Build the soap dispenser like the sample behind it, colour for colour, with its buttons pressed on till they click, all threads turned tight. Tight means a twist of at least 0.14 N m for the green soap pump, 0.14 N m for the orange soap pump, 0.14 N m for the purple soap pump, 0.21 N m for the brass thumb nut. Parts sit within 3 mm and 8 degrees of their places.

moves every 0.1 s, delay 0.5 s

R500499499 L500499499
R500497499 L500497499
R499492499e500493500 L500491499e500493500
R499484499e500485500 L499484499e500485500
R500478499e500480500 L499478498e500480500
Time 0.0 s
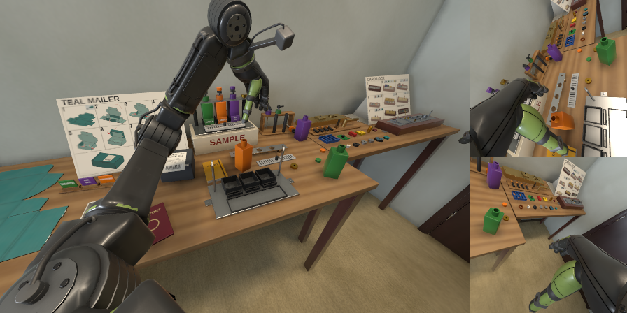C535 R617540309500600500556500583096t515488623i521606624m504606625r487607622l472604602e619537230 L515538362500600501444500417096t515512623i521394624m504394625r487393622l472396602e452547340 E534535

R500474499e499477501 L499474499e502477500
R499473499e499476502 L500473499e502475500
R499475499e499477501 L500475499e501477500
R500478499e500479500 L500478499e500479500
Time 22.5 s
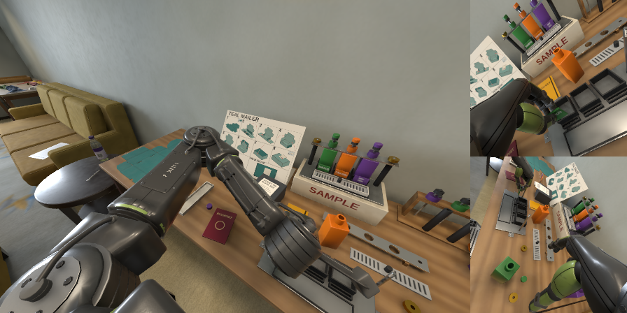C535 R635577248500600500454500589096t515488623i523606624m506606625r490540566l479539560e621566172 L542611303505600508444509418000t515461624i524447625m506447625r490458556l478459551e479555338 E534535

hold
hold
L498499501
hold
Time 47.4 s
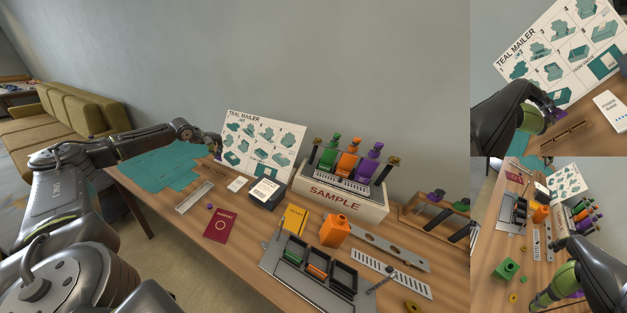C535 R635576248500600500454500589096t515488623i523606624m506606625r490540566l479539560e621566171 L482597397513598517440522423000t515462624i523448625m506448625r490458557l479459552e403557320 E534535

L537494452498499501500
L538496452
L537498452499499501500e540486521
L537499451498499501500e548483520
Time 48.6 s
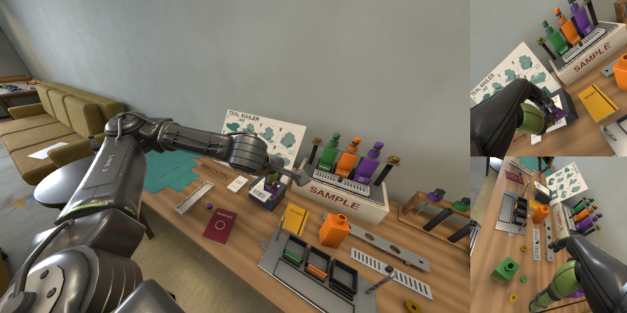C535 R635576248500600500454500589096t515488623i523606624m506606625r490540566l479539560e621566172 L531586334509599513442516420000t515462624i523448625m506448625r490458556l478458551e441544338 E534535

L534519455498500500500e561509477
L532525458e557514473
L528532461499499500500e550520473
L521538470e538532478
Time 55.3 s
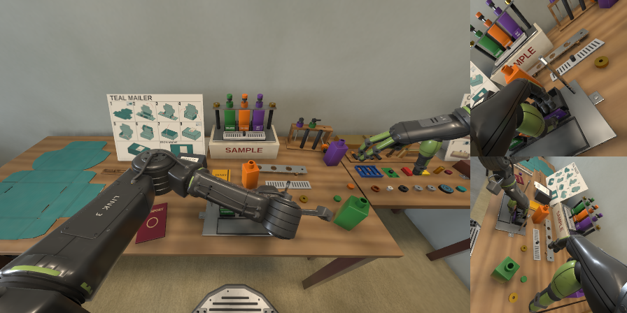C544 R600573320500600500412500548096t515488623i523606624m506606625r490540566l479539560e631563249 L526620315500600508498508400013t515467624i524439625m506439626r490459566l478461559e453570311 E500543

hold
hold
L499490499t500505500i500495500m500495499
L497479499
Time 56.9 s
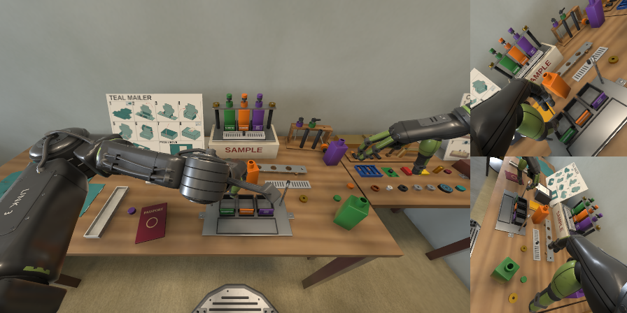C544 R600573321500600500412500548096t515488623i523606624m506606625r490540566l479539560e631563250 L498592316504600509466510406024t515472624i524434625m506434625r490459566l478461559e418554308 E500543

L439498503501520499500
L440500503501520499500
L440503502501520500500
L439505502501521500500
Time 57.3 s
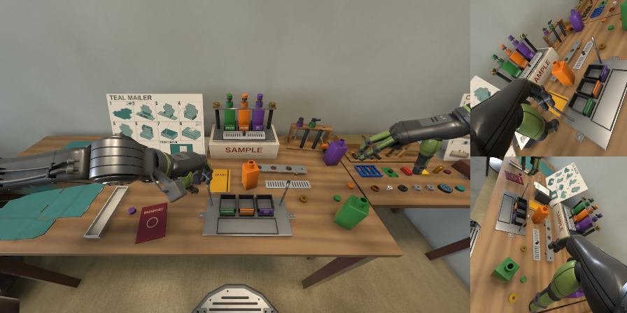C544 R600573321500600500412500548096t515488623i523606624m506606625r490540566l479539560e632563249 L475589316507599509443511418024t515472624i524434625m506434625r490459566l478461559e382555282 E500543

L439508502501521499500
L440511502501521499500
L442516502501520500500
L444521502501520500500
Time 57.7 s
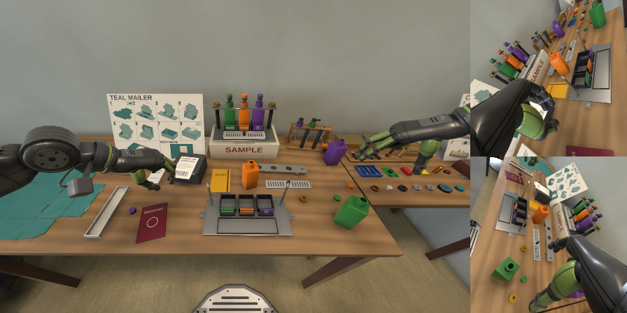C543 R601573321500600500412500548096t515488623i523606624m506606625r490540566l479539560e632563250 L446589318511599507420513442024t515472624i524434625m506434625r490459566l478461559e368555252 E500543

L448528501501519500500
L453535501500517500500
L464542501500513501500
L475546501500509501500e503507518
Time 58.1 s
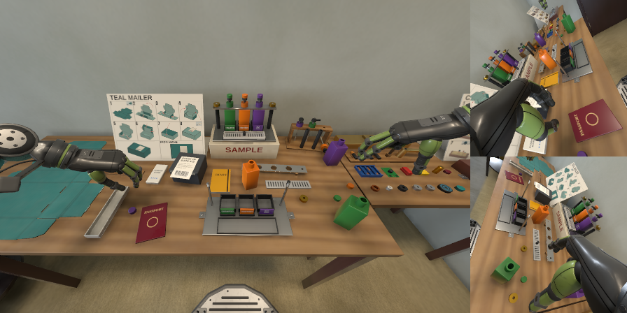C543 R601573321500600500412500548096t515488623i523606624m506606625r490540566l479539560e632563250 L422592319514599505407515465024t515472624i524434625m506434625r490459566l478461559e366555242 E500543

L487539500500506501500e504507514
L495525501e502505509
L499514499e501502504
Le500501501
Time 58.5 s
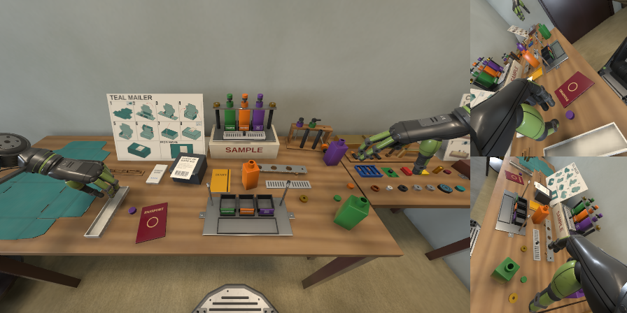C543 R601573321500600500412500548096t515488623i523606624m506606625r490540566l479539560e632563250 L399604319516599502402516491024t515472624i524434625m506434625r490459566l478461559e367557247 E500543

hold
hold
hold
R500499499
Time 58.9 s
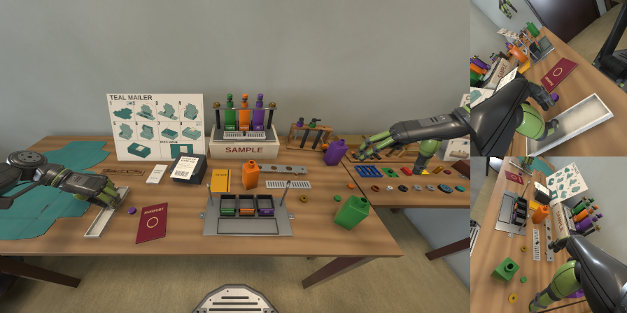C544 R601573321500600500412500548096t515488623i523606624m506606625r490540566l479539560e632563250 L392621320516599501401516501024t515472624i524434625m506434625r490459566l478461559e368560253 E500543

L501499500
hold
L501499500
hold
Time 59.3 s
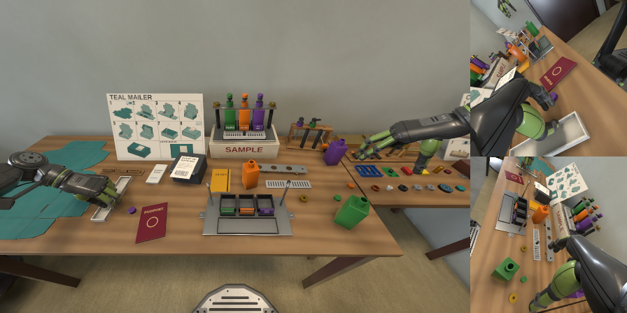C544 R601573321500600500412500548096t515488623i523606624m506606625r490540566l479539560e632563250 L392621320516599501401516500024t515472624i524434625m506434625r490459566l478461559e368560253 E500543

hold
L499494504
L497490510
L494492522
L491498531
L493504526
L496508514
L498506505501500500500
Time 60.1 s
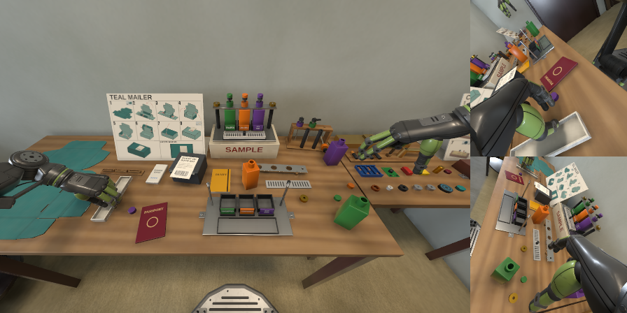C544 R601573321500600500412500548096t515488623i523606624m506606625r490540566l479539560e632563250 L392620321516599501401516501024t515472624i524434625m506434625r490459566l478461559e369560254 E500543

hold
hold
hold
L501505499t500496500i500504500m500505500
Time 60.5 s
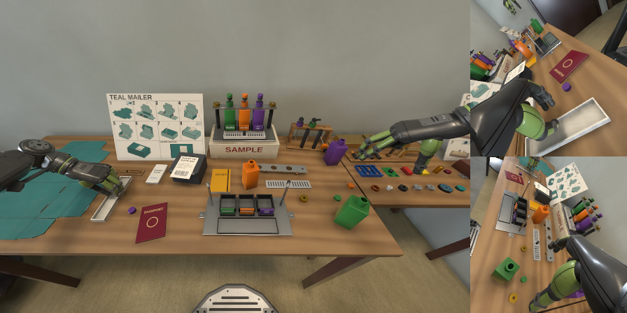C544 R601573321500600500412500548096t515488623i523606624m506606625r490540566l479539560e632563250 L389619331516599501401516500024t515472624i524434625m506434625r490459566l478461559e373563265 E500543

L502510499
L502512499i500504500m500505500
L501511499t500497500i500504500m500505500
L501506499500500501500i500504500m500505500
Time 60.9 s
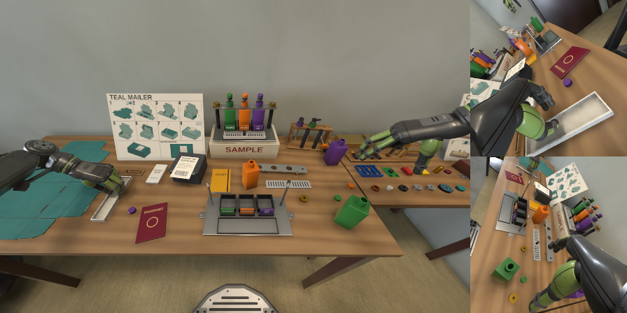C544 R601573321500600500412500548096t515488623i523606624m506606625r490540566l479539560e632563250 L389621333516599501401516501024t515472624i524434625m506434625r490459566l478461559e374564267 E500543

Lt500497500i500505500m500505500
Lt500497500i500505500m500505500
Li500505500m500505500
L500500499t499497500i500505500m500500499
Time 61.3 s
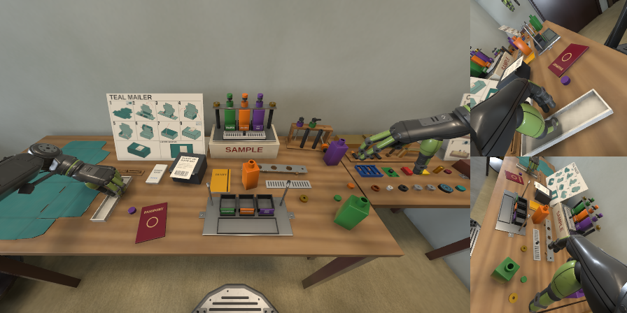C544 R601573321500600500412500548096t515488623i523606624m506606625r490540566l479539560e632563250 L389625333516599501401516501016t515469624i524437625m506439625r490459566l478461559e374565267 E500543

Lt499497500i500505500
Lt500497501i500501500
Lt500497500
Lt500498499i499504499m500501500
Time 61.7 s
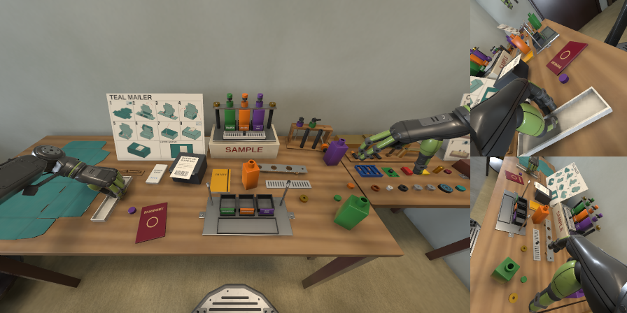C544 R601573321500600500412500548096t515488623i523606624m506606625r490540566l479539560e632563250 L389627333515599501401515501008t515466624i524442625m506444626r490459566l478461559e374566267 E500543

Lt501492496i498508497m500504498r500500498l501500498
Lt502485494i497512496m500507497r500500497
Lt502484494i497511496m500507497l501500497
L500497499r500500497
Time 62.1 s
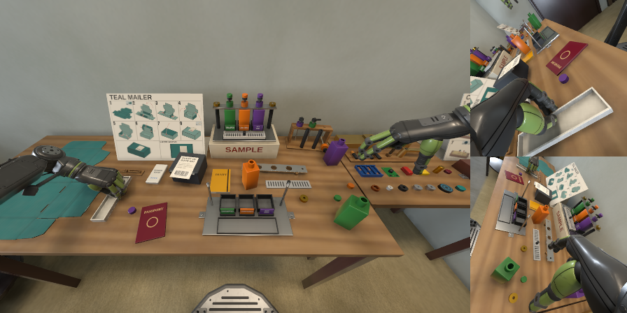C544 R601573321500600500412500548096t515488623i523606624m506606625r490540566l479539560e632563250 L389627333515599501401515501002t515462624i524446626m506444625r490459566l478461559e374566267 E500543

L500489499t502484494r500500497l500500498
L502478499500501500500l500500498
L505465498500502500500r500500497l500499498
L511454496500504499500
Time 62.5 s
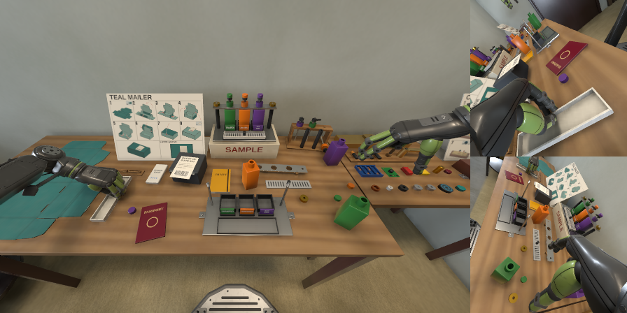C544 R601573321500600500412500548096t515488623i523606624m506606625r490540566l479539560e632563250 L389627333515599501401515501000t515461624i524448626m506446624r490459564l479461558e374566267 E500543

L521449494500507499500r499499497l500499498
L530450491500511500500e498484497
L539456488500515500500
L546464486500517500500i498509496r500499499l500499498
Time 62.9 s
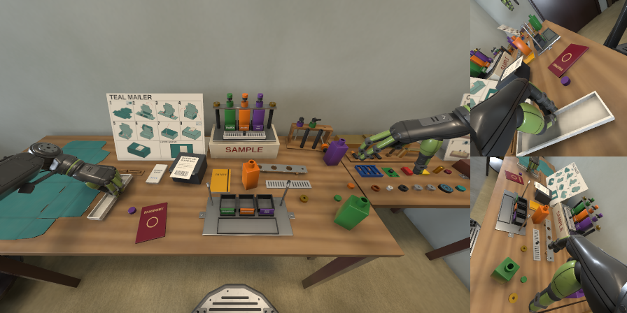C544 R601573321500600500412500548096t515488623i523606624m506606625r490540566l479539560e632563250 L390623333515599501401515501000t515461624i524449626m507447624r491460561l479461555e374565266 E500543

L552473485500519500500
L555479484500520500500
L556484484499521499500r500499499
L557488483499522499500e514496526
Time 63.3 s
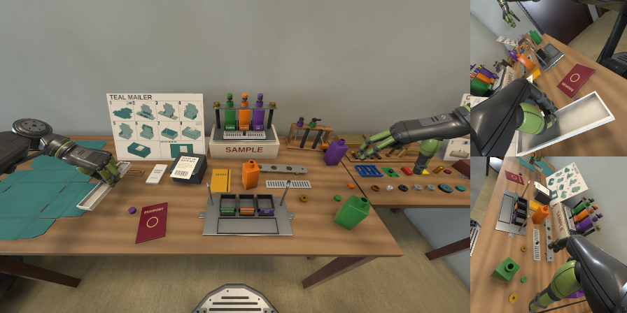C544 R601573321500600500412500548096t515488623i523606624m506606625r490540566l479539560e632563250 L396605331516599500402516509000t515461624i524449626m507447624r490459558l479459553e372559264 E500543

L558492483500522500500e518496529
L558495483500521500500e522498532
L558498482500521499500e527501534
L558500482500522499500e532500536
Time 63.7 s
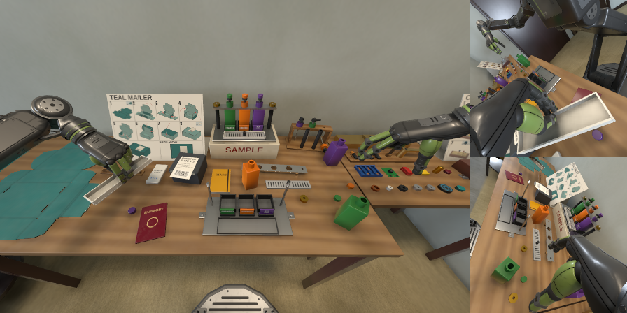C544 R601573321500600500412500548096t515488623i523606624m506606625r490540566l479539560e632563250 L420590324514599496409514539000t515461624i524449625m507447624r490458556l478458551e374556269 E500543

L557502482500522499500
L557504483500521500500
L557508483500521500500
L556511483500521499500e554503531
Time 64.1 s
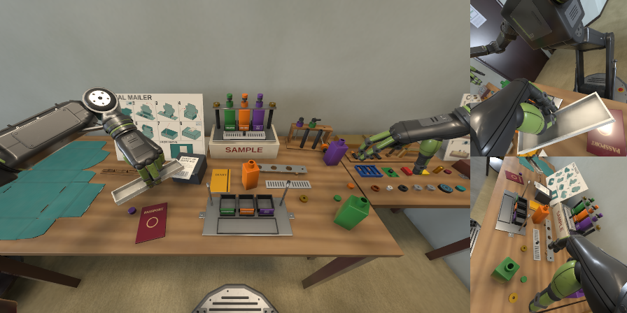C544 R601573321500600500412500548096t515488623i523606624m506606625r490540566l479539560e632563250 L445587317511599491427514567000t515461624i524449625m507447624r490457556l478458551e382555282 E500543

L554516483500521499500e557505526
L552521484500519500500t503483494i498507497e560509521
L547530485500518500500e557516514
L540538487500516499500e552519508
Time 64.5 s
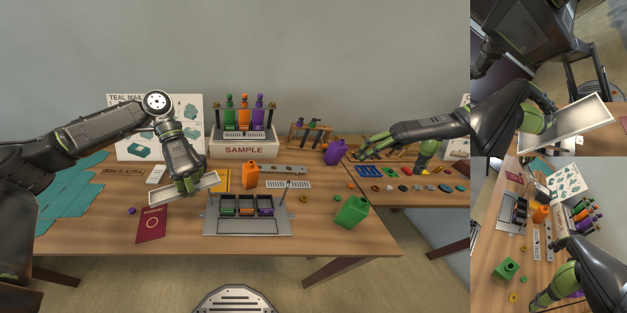C544 R601573321500600500412500548096t515488623i523606624m506606625r490540566l479539560e632563249 L471588309507599488453514587000t515461624i524449625m507447624r490457556l478458551e399556298 E500543

L529543490500511499500e538522502
L518544494501506499500i497509497m499507496e526522499
L508535497501503499500
L501524498
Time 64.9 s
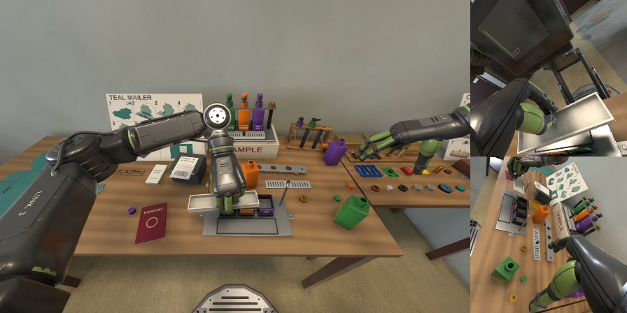C544 R600573320500600500412500548096t515488623i523606624m506606625r490540566l479539560e631563249 L495595302502599485482515597000t515461624i524449625m507447624r490457556l478458551e424559310 E500543

L499512499
L499503499
hold
hold
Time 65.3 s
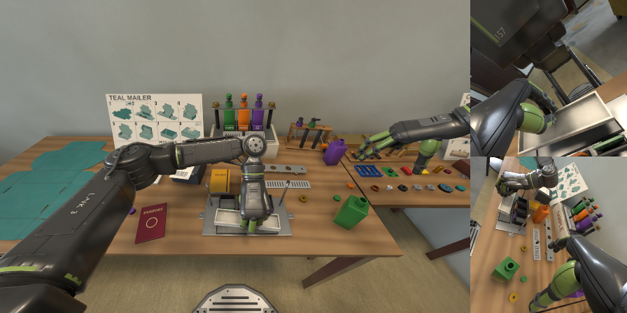C544 R600573320500600500412500548096t515488623i523606624m506606625r490540566l479539560e631563249 L508612298500599485499515599000t515460624i525448626m507446624r490457556l478458551e441568311 E500543

hold
hold
L498499499
hold
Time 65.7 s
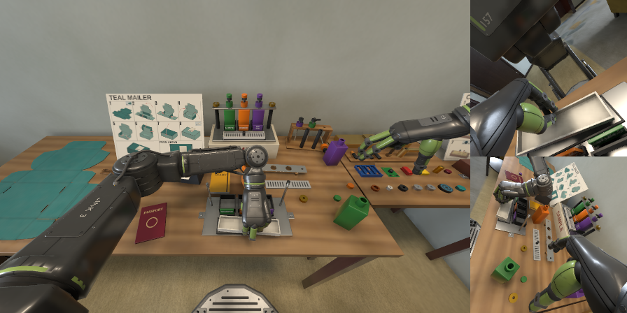C544 R600573320500600500412500548096t515488623i523606624m506606625r490540566l479539560e631563249 L509621298500599485501515599000t515461624i524449626m506447624r490457556l478458551e443572311 E500543

L498498499
hold
hold
hold
L499501500502499500500
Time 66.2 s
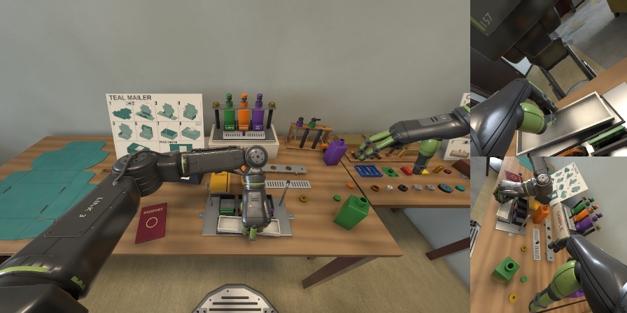C544 R600573321500600500412500548096t515488623i523606624m506606625r490540566l479539560e631563249 L509621298500599485501515599000t515461624i524449626m506447624r490457556l478458551e442572311 E500543

L499503501503498501500
L499503501504496501500
L500503501505495501500
L499503501505496501500
L499503501504497501500
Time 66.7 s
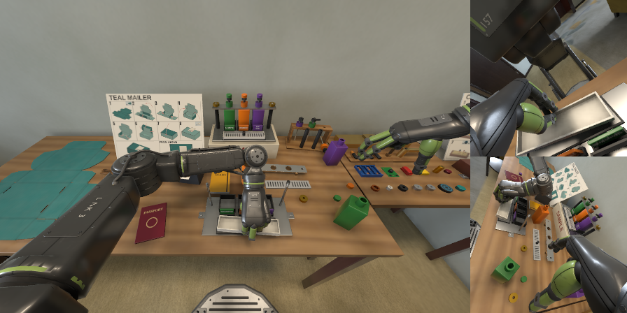C544 R600573321500600500412500548096t515488623i523606624m506606625r490540566l479539560e631563249 L509621298500599486500514599000t515461624i524449626m506447624r490457556l478458551e442572311 E500543

L499502501502498500500
L499500500
hold
hold
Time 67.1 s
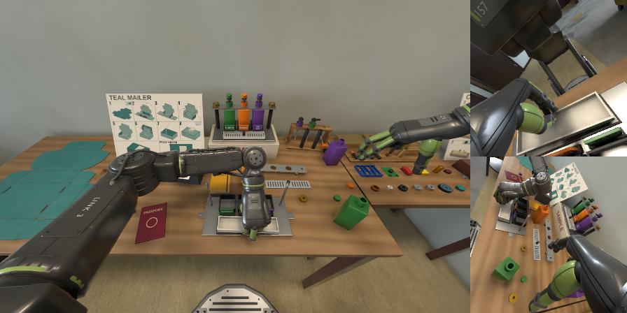C544 R600573321500600500412500548096t515488623i523606624m506606625r490540566l479539560e631563249 L509623299499600492494508600000t515461624i524449626m506447624r490457556l478458551e441571311 E500543

L499500499
L499502499
L499503499
L499502499
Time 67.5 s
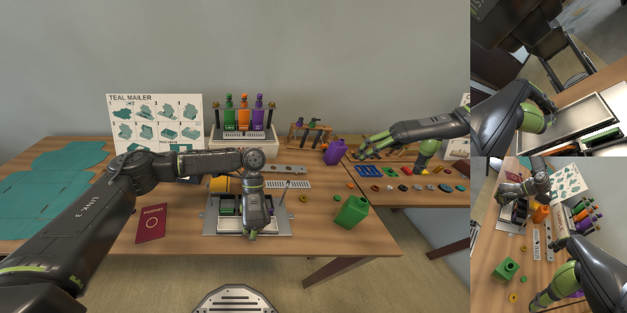C544 R600573321500600500412500548096t515488623i523606624m506606625r490540566l479539560e631563249 L509624300499600494492505600000t515461624i524449626m506447624r490457556l478458551e440571311 E500543

L499501499
hold
hold
hold
Lt502491497i499504498m500503498
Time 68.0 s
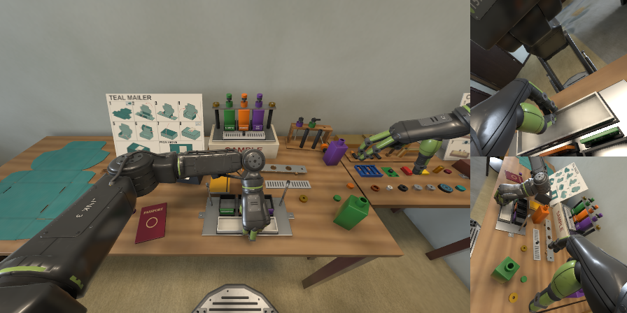C544 R600573321500600500412500548096t515488623i523606624m506606625r490540566l479539560e631563249 L509625300499600494492506600000t515461624i524449626m506447624r490457556l478458551e440572311 E500543

Lt500501500i500501500m500501500
Lt500502500i500498500m500498500
Lt500504500i500495500m500496500
Lt500506500i500489500m500493500r500501502l500501501
Lt500506500i501487499m500495501r500503503l501503503
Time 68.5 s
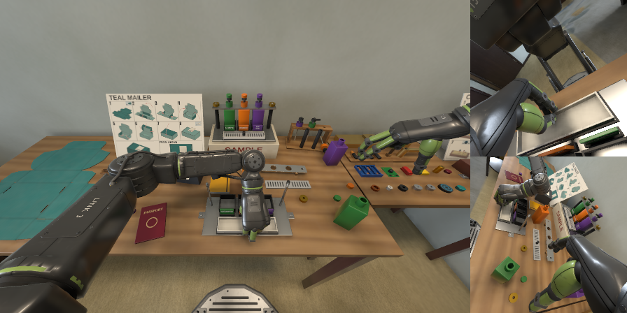C544 R600573321500600500412500548096t515488623i523606624m506606625r490540566l479539560e631563249 L509625300499600494492506600000t515461624i524449626m506447624r490457556l478458551e440572310 E500543

Lt500502500i500490499m500497501r500502506l501502505
Li499498499r500501504
Li499502500l500500502
Lr500500502l500499503
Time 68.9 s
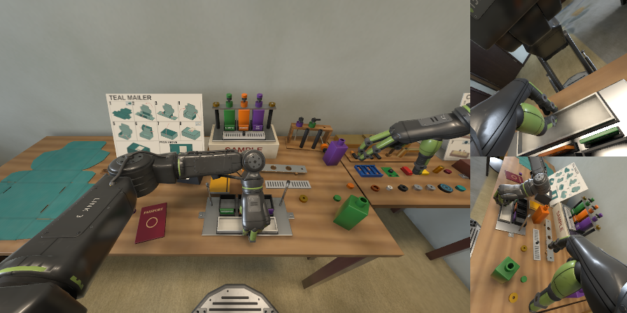C544 R600573321500600500412500548096t515488623i523606624m506606625r490540566l479539560e631563249 L509625300499600494492506600003t515464624i524448626m506444624r490457556l478458551e440572311 E500543

hold
Lr500500502l500500502
Lr500500502l500500501
R499496502500501500500t500511501i500485501m500488500 L498495499r500500502
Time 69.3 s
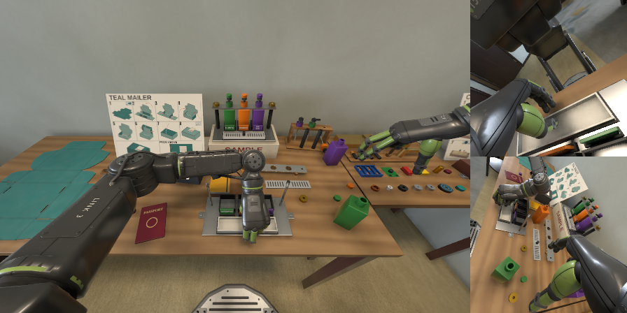C544 R600573321500600500412500548096t515488623i523606624m506606625r490540566l479539560e631563249 L509625300499600494492505600015t515468624i524437626m507439625r490460561l479461556e440572311 E500543

R500492506500503500500 L497486499r500500502l501500501
R502493517500509500500t500513501i500489500m500488500 L490478501500495500500e485487501
R506499533500517500500t500505500m500495500 L476473504500487500500e467484499
R507505545500522499500t500501500m500499500 L462471508501481500500e448485493
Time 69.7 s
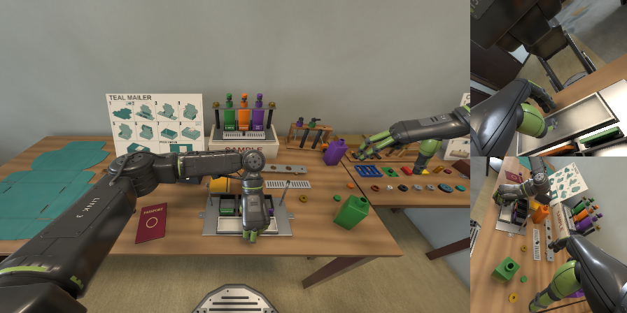C544 R600573321500600500412500548096t515488623i523606624m506606625r490540566l479539560e631563249 L509625300499600494492505600014t515468624i523439626m507439625r490460564l478460558e440572311 E500543

R507510552500525499500t500508500i500496500m500497499r500500499l500500499 L451470509501476500500l500501500e436484485
R509514554501527499500t500501500i501500500m500499500r499500500l499500500 L446470510500473501500e432482477
R510517554501527499500t500508500i500497500m500495500r500500499l500500499 L445470510500471501500
R510519553501527500500t500498500i500502500m500499500r500500501l500500501 L445472510500471501500
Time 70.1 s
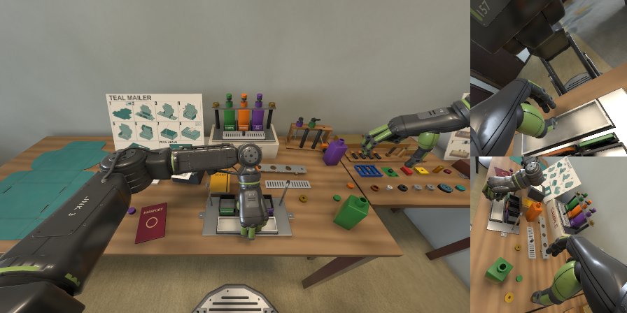C544 R601571325500600500416500554078t515500624i523591625m506594625r490540566l479539560e630565254 L507620300499600494489505599014t515468624i523439626m507439625r490460566l479460559e437569311 E500543

R510521553501527500500l501500500 L444473511500472501500
R510523551501526499500 L443473511500471501500e451486455
R508524547501523499500 L443474511501471501500e457486453
R506523536501518499500 L443474511501471501500e465488452
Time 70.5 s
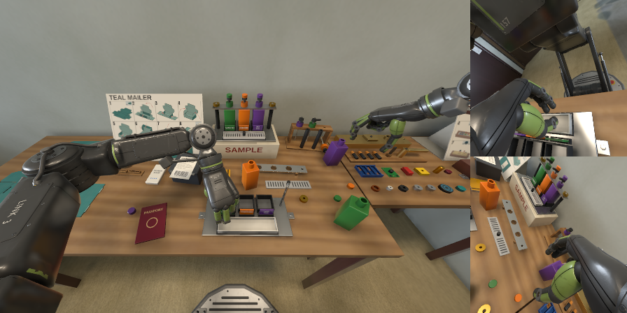C544 R606577349500600499444501583069t515505625i524589625m506591625r490540565l478539559e625568267 L485606305501600496451504587014t515468624i523439626m507439625r490460566l479461559e411562304 E500543

R504519521501511499500 L443474511501471501500
R503513509501506499500 L443475511501471501500
L443475511500471501500
L443476511500471502500
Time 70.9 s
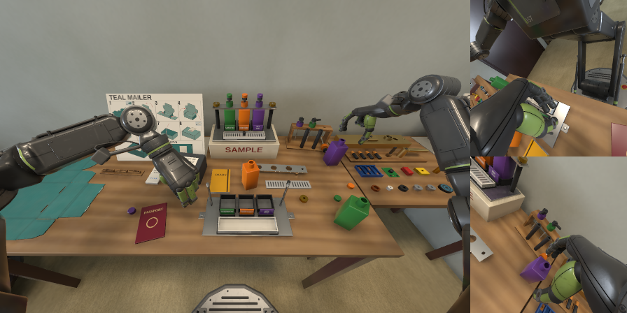C544 R611587372499600499480501598070t515504625i523590625m506589625r490540566l479539560e616570280 L461594310502600497418503557014t515468624i523439626m507439625r490460566l479461559e386556286 E500543

L443477512501471502500
L444480512501471501500
L447483511501472501500
L457489508501478501500
